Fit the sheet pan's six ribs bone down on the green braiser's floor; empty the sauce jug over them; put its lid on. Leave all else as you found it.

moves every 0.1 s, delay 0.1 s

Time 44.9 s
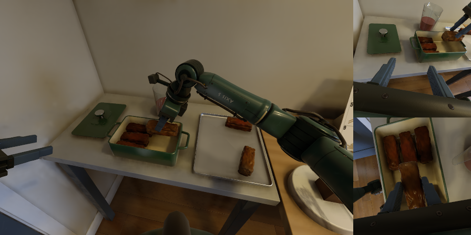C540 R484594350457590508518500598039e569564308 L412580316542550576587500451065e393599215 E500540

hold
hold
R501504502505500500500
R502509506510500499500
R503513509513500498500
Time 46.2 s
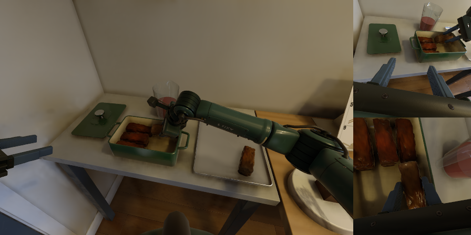C540 R486609359463582543517460590039e574572304 L412580316542550576587500451065e393599215 E500540

R501511503
hold
R500501500
hold
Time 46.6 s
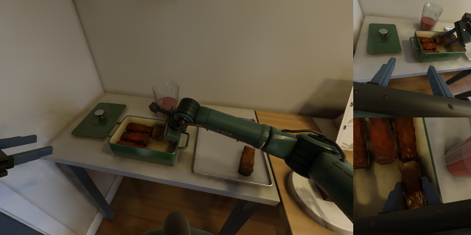C540 R486613360463582544517459590039e574573303 L412580316542550576587500451065e393599215 E500540

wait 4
R500499501
hold
hold
hold
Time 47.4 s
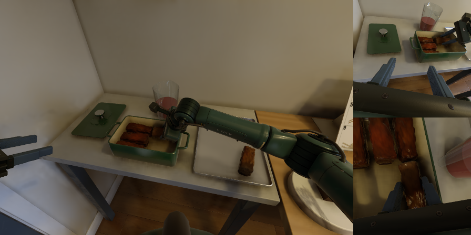C540 R486613360463582544517459590039e574573303 L412580316542550576587500451065e393599215 E500540

R499499499500500500510
R499499499500500500507
R500500500
hold
hold
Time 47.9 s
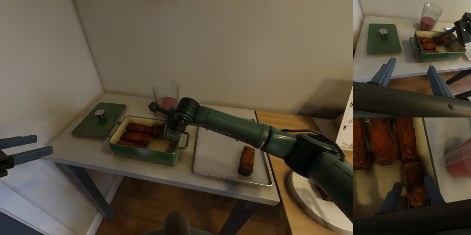C540 R486612360463582544517459590046e574573303 L412580316542550576587500451065e393599216 E500540

hold
hold
R501490500
R501479500
R501465501
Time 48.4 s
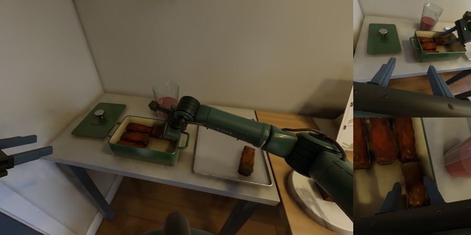C540 R486608360463582544517460590046e574571304 L412580316542550576587500451065e393599215 E500540

R504459502500500500503
R518466503498501500500
R533478506495502500500
R543490508494502501500
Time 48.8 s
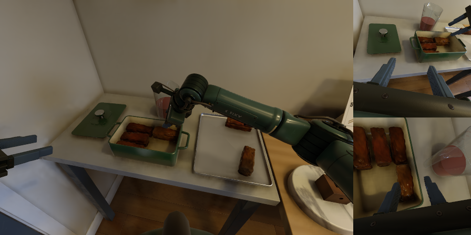C540 R494594361463583542518462591049e580564305 L412580316542550576587500451065e393599215 E500540

R547498509493501502505
R550502510493501502500
R550502510493502502500
R550502510493502501500
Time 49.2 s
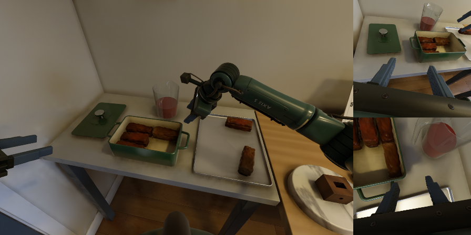C540 R512594365462586535521471593054e589563301 L412580316542550576587500451065e393599215 E500540

R550502510493502501505
R550502510493502502500
R549502509493502502500
R549501509493502501500
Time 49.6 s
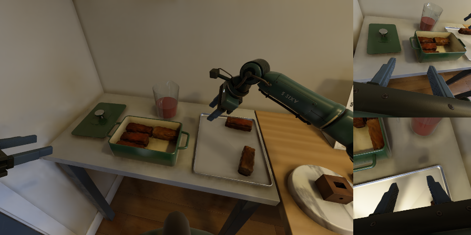C540 R537595370460588526525483595059e601561295 L412580316542550576587500451065e393599215 E500540

R549501510494502501505
R550502510494502501500
R549502510493501501500
R545501509494501501500
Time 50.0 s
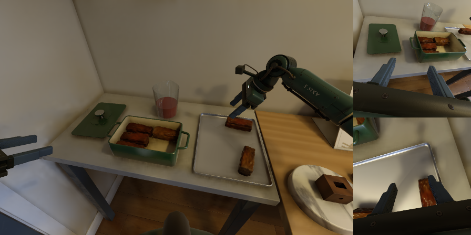C540 R556595374460589519527492596064e604560294 L412580316542550576587500451065e393599215 E500540

R539501508495502501500
R529501506496502501500
R517501504497501500503
R508500502499500500500
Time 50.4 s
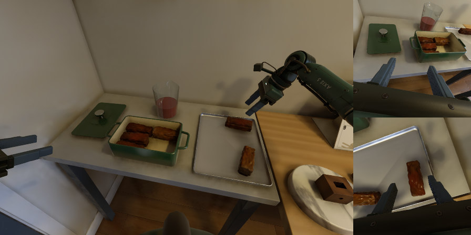C540 R572596377458590513529500596066e602556296 L412580316542550576587500451065e393599215 E500540

hold
hold
hold
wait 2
R496509501
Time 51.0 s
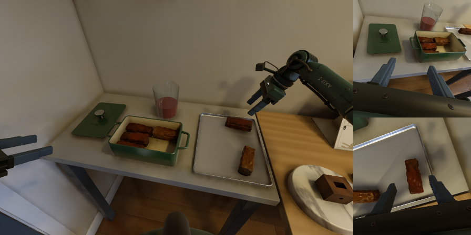C540 R572596377458590513529500596067e602556296 L412580316542550576587500451065e393599215 E500540

R491518503
R488526505500501499500
R487529505
R490528503
